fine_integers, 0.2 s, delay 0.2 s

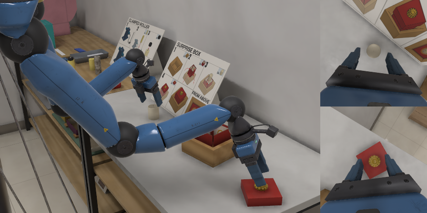R 684 -285 74, 35 -24 -91, -57 -82 0, 64. L 513 355 86, 30 23 -93, 61 -79 1, 75. Base. Camera 138 -1230 763, 23 89 -40, 96 -27 -4
68356,-28474,7389,28152,-8865,6230,6396,51256,35515,8573,-28111,-9666,-5477,7500,0,0,0

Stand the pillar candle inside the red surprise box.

68323,-28682,7247,28076,-8820,6278,6396,51242,35532,8574,-28112,-9668,-5478,7500,-3,-11,-1
